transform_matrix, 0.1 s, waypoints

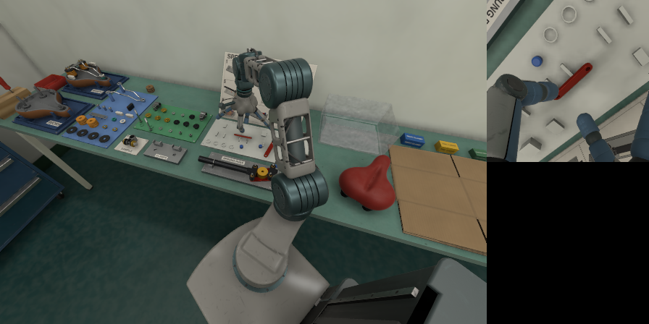R 506 -318 869, 0 0 -100, 54 -84 0, 39, tips 0 -29 157, 124 0 138, 0 29 157, -124 0 139. Camera -3 115 1464, 47 -39 -79, -64 -77 0
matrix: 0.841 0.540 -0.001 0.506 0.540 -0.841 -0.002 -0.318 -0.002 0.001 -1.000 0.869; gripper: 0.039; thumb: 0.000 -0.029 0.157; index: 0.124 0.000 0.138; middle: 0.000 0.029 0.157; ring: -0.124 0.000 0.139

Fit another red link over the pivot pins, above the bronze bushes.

matrix: 0.835 0.551 -0.002 0.506 0.551 -0.835 0.001 -0.318 -0.002 -0.002 -1.000 0.829; gripper: 0.030; thumb: 0.000 -0.025 0.156; index: 0.122 0.000 0.140; middle: 0.000 0.023 0.155; ring: -0.123 0.000 0.139
